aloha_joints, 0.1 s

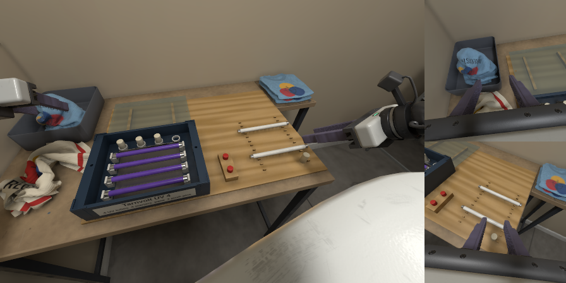R joints 102 137 -97 139 -92 56 -4, 311 -462 925, 66 6 -75, 9 -100 0, 44. L joints 61 22 -31 82 -143 82 13, 712 190 985, 68 -18 -71, -25 -97 0, 70. Torso joints 304. Base. Head -28 47. Camera 140 -37 1273, 60 -32 -73, -47 -88 0
[1.066, 0.392, -0.535, 1.425, -2.493, 1.435, 0.226, 0.55, 1.788, 2.387, -1.693, 2.419, -1.612, 0.985, -0.063, 0.34, 0.304, 0.000, 0.000, 0.000, -0.487, 0.819]

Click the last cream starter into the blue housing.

[1.066, 0.392, -0.536, 1.425, -2.494, 1.435, 0.227, 0.55, 1.780, 2.430, -1.850, 2.394, -1.694, 0.880, -0.141, 0.34, 0.304, 0.000, 0.000, 0.000, -0.486, 0.819]
